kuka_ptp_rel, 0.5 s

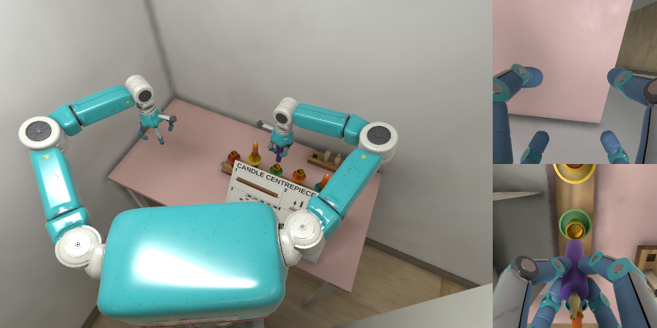R joints 92 71 -89 109 102 -78 130, 436 -282 273, 0 1 -100, 26 -97 -1, 16, tips 0 -14 123, 13 0 123, 0 15 123, -16 0 123. L joints 101 49 -86 86 -73 86 -101, 504 170 334, 1 0 -100, -92 -39 -1, 78, tips 0 45 123, 45 0 123, 0 -45 123, -45 0 123. Torso joints 548. Base. Camera -198 -112 1177, 54 -4 -84, -7 -100 0

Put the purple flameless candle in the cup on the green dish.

R: PTP_REL {A1 -2.55, A2 -2.14, A3 -3.43, A4 -0.43, A5 -3.47, A6 4.91, A7 0.89}
R: GRIP(1.2)
L: PTP_REL {A1 0.06, A2 0.04, A3 0.03, A4 0.05, A5 0.03, A6 0.05, A7 0.03}
L: GRIP(77.9)
